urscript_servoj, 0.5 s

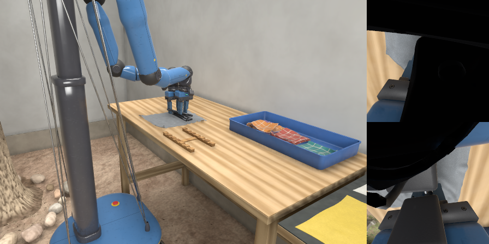R joints -27 14 77 4 -91 -65, 466 -1 38, -3 6 -100, 100 5 -3, 25. L joints -16 7 82 3 -88 -74, 468 93 17, 1 -6 -100, -100 0 -1, 48. Torso joints 770. Base. Camera -331 -1233 478, 52 79 -32, 84 -54 1
servoj([-0.4751, 0.2434, 1.3483, 0.0647, -1.5936, -1.1401]) # right
rq_move(188) # right
servoj([-0.2737, 0.1262, 1.4384, 0.0592, -1.5365, -1.2986]) # left
rq_move(126) # left
set_torso([0.770])
set_base([0.000, 0.000, 0.0000])

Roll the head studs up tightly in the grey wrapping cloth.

servoj([-0.4733, 0.2504, 1.3180, 0.0492, -1.5435, -1.0942]) # right
rq_move(219) # right
servoj([-0.2743, 0.1187, 1.4439, 0.0630, -1.5474, -1.3046]) # left
rq_move(124) # left
